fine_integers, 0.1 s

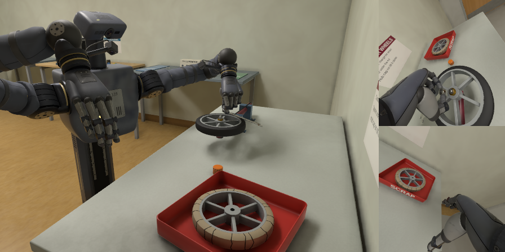R 530 -209 222, 0 0 -100, 100 0 0, 96, tips 15 -12 123, 21 106 124, 4 106 125, -13 107 122, -28 104 102. L 452 305 137, 1 -1 -100, -78 63 -2, 6, tips 18 -32 107, 18 -60 109, 7 -45 63, -10 -43 56, -22 -42 51. Base. Camera 1069 -427 434, -70 62 -35, 66 75 0
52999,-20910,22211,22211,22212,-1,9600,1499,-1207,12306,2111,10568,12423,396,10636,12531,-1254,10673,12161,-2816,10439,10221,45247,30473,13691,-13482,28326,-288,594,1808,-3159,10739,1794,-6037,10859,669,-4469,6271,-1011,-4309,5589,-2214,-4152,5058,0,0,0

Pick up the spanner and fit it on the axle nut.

53011,-20965,22187,22212,22214,-3,9600,1492,-1200,12307,2113,10562,12425,393,10631,12533,-1256,10666,12164,-2816,10434,10224,44570,29633,13216,-14124,28378,825,0,1971,-5330,9276,2301,-3849,9290,669,-4471,6263,-1021,-4325,5581,-2182,-4153,5045,-3,-2,1
